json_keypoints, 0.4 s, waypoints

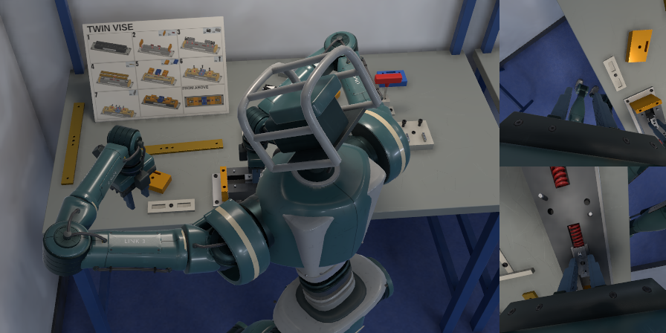R 325 -84 59, -1 1 -100, -82 58 1, 20. L 376 252 175, 1 -1 -100, 21 -98 1, 39. Base. Camera -560 648 1409, 51 -41 -75, -63 -77 -1
{"right": {"points": [325.8, -84.5, 178.7, 341.1, -95.2, 58.6, 308.8, -72.4, 58.9]}, "left": {"points": [375.4, 252.6, 295.5, 382.7, 222.9, 175.8, 370.3, 280.6, 175.2]}, "base": [0.0, 0.0, 0.000]}

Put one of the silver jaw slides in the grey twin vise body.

{"right": {"points": [325.5, -84.3, 178.2, 346.2, -98.8, 58.0, 303.3, -68.5, 58.4]}, "left": {"points": [375.3, 252.7, 295.4, 382.6, 223.0, 175.7, 370.2, 280.7, 175.2]}, "base": [-0.1, 0.1, 0.000]}
